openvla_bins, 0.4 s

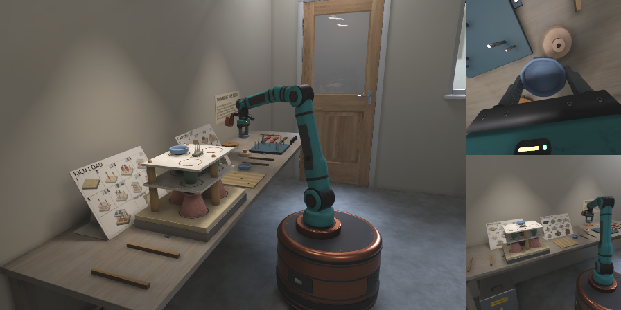R 79 -141 2382, 3 96 27, -50 25 -83, 80. Base. Camera 648, -3 -96 -27

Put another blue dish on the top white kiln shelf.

114 130 53 128 113 125 162 128 128 128
